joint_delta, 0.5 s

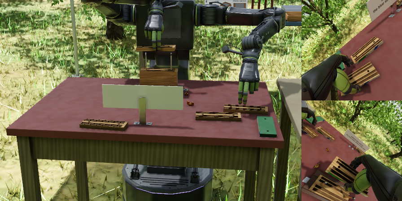R joints 114 16 -87 131 80 -98 114, 329 2 213, 0 0 -100, 100 0 0, 51, tips 15 12 124, 24 78 125, 6 78 126, -10 43 56, -22 42 51. L joints 93 69 -105 97 72 -45 32, 538 369 58, -1 -3 -100, -100 8 0, 69, tips 15 -4 124, 24 -89 125, 7 -89 125, -10 -40 66, -21 -39 60. Torso joints 353. Base. Camera 2212 276 616, -93 -15 -32, -16 99 -2

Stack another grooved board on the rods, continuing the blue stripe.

R546447490544550506589485t501522497i499491499m500489497r500500500l501499501 L500499500500500500500501t500500500i500500500m500500500l500500499 B500500500
